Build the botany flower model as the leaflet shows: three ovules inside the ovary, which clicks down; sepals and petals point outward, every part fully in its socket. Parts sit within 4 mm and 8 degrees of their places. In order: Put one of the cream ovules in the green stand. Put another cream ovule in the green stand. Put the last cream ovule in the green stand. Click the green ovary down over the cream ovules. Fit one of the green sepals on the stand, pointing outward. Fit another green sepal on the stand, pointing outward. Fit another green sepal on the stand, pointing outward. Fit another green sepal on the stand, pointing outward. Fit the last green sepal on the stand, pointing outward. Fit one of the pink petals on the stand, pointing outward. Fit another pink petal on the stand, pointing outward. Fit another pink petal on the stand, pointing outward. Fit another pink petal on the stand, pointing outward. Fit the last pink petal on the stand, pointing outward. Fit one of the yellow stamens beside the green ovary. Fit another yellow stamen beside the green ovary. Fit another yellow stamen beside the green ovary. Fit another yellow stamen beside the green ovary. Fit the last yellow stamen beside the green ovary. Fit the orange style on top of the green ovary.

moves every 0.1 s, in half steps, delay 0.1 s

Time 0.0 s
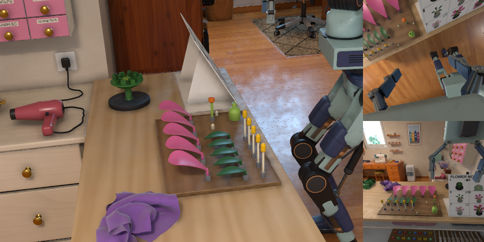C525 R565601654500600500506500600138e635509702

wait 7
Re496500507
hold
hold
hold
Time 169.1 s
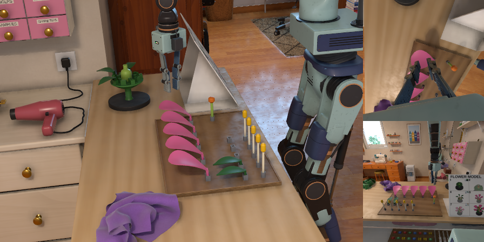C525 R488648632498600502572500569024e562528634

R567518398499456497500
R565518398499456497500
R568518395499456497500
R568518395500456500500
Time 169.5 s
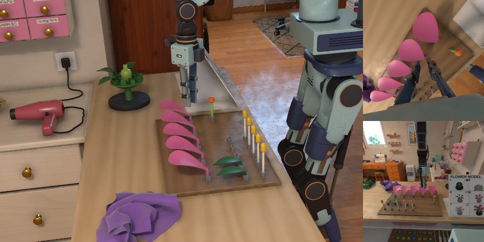C525 R500651612499600501549500587024e568527629

R565518398500458500500
R566516396499460497500
R568518396499464497500e535524465
R565518398498466499500e536528463
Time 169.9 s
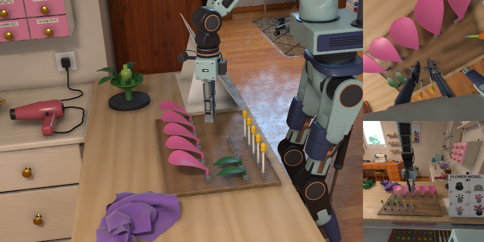C525 R514655590499600501520499598024e576530622

R564518399498468499500
R562520405500472500500
R554524417500478500500
R543526432498484499500
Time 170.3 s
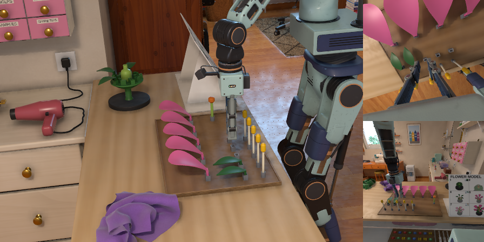C525 R528659569499600501497499600024e583537614

R532526448498490499500
R517526471498494499500
R512524483
R502516495
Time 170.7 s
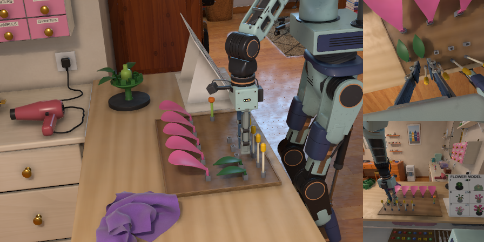C525 R534665559500600501490499599024e585544610

R501508498
R500504500
hold
R499502502
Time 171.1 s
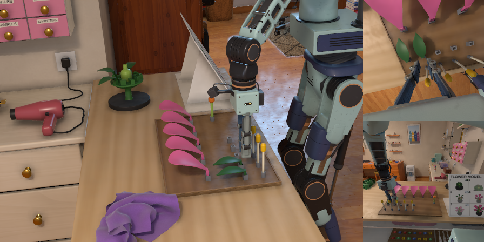C525 R534667558500600500490500600024e585546610

hold
hold
hold
R500516500
R499530502
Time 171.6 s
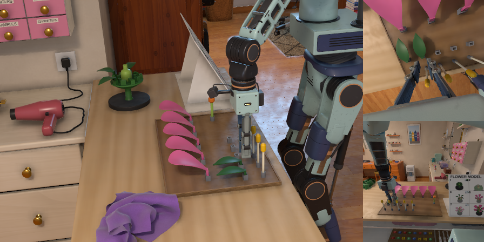C525 R534667559500600500490500600024e585547609

R499532502
R500524500
R500514500
R500508500
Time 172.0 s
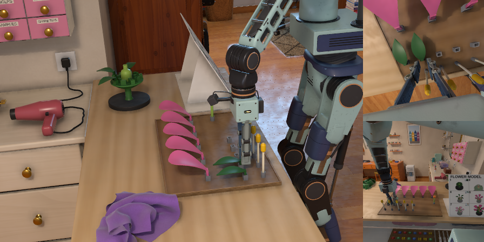C525 R534673559500600500490500600024e584550609

hold
hold
R500500500500500500476
hold
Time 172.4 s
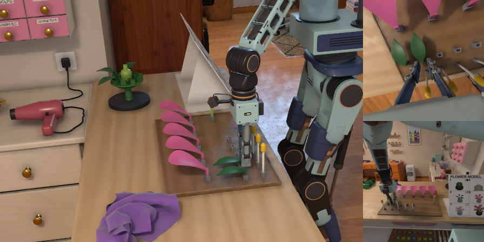C525 R534674559500600500490500600024e584550608

hold
hold
hold
hold
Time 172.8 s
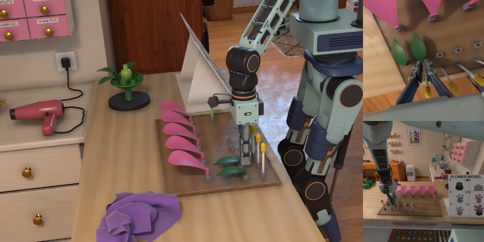C525 R534674559500600500490500600008e584550608

hold
hold
R499476502
R495452507500498500500
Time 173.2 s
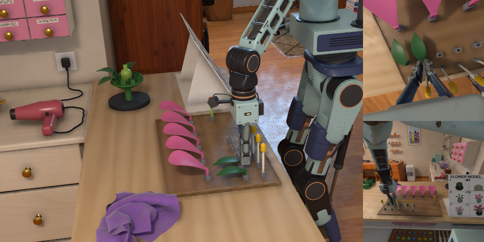C525 R534672559500600500490500600008e584549609

R474436528500490500500
R449436552502482501500
R428450573500474500500e464454537
R420466587500464500500
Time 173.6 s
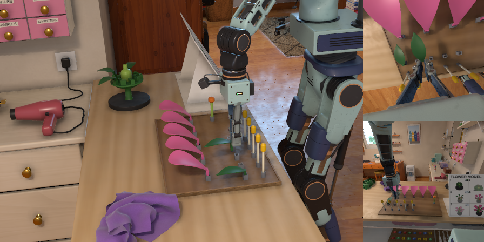C525 R527660567499600500480500598008e582540613

R415476594502458501500
R413478597501454503500
R417482599499448502500
R421482599500446500500
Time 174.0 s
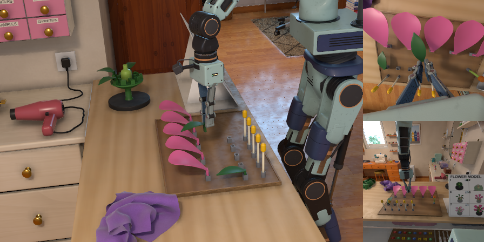C525 R509655587499600499450500587008e571533624

R421480600500444500500
R422482601499444502500
R423482604499444502500
R426482603499442502500
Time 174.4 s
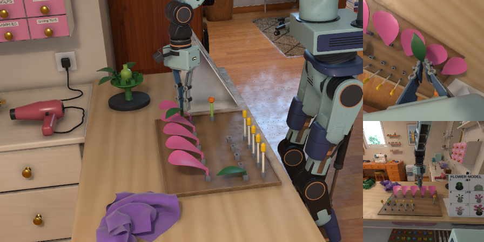C525 R492651609499600498419500559008e558528638

R425480605499442502500e454498569
R428482608500444500500e456504570
R429482606500446500500e457508573
R430484609499446502500e457512573
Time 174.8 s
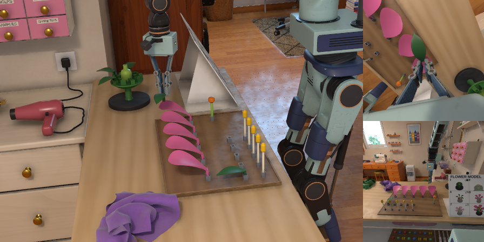C525 R476647632500600497402500520008e547527654

R434484609499450502500
R434484609499452502500
R436484610500456500500
R435484611500460500500
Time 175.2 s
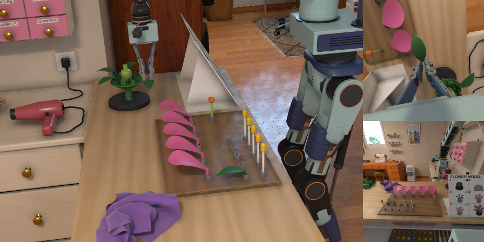C525 R462643656501600496402500483008e539531670

R442488606500466500500
R447492599500470500500
R457500584500478500500
R465506565499484502500
